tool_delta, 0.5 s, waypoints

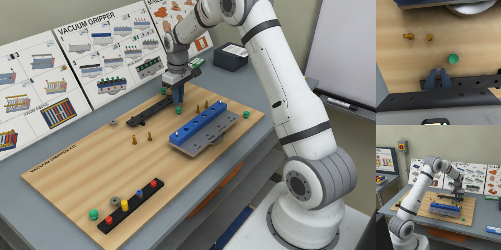R -31 644 1003, 0 100 0, -63 0 -78, 13. Base. Camera 680, 0 60 80, 100 -1 0

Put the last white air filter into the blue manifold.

R510509446500499501488 B500500500
